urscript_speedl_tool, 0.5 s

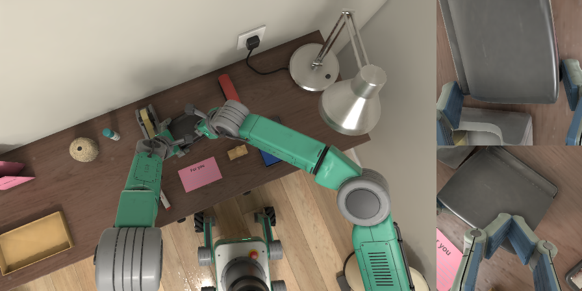R -53 942 175, -41 91 10, 55 17 82, 0. L -129 997 152, 22 90 39, 50 24 -83, 95. Base. Camera 1022, 0 99 12, 100 0 0

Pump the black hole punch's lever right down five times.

speedl(in_tool([-0.009, 0.000, 0.014, 0.00, 0.00, 0.00]), a=5) # right
rq_move(255) # right
speedl(in_tool([0.000, 0.000, 0.000, 0.00, 0.00, 0.00]), a=5) # left
rq_move(101) # left
set_base([0.000, 0.000, 0.000])
